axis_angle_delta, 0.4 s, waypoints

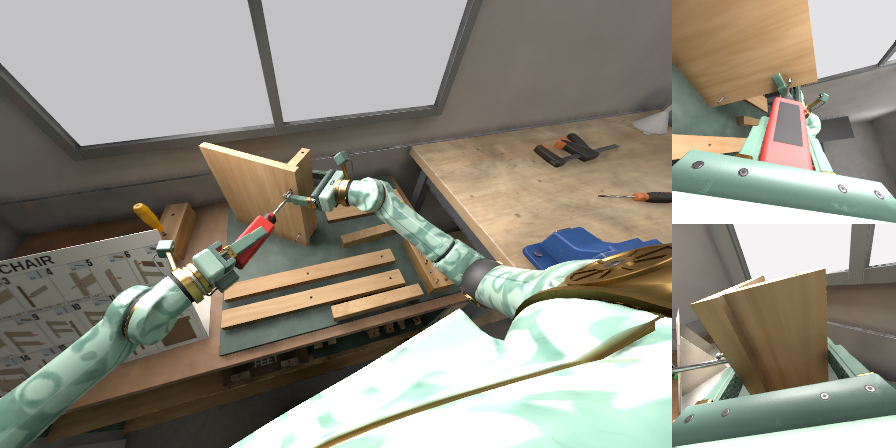R 586 -154 226, 75 64 -18, 65 -76 0, 95. L 446 -12 246, 43 -89 -14, -38 -32 87, 42. Base. Head -27 50. Camera 126 -35 625, 57 -29 -77, -45 -89 0

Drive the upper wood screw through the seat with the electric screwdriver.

right position: -0.6 1.1 -0.1; rotation: -0.01 0.13 0.99 0.9; gripper: 5.9
left position: 0.7 -0.9 0.1; rotation: -0.60 -0.76 0.25 0.2; gripper: 3.2
base: 0.0 0.0 0.0
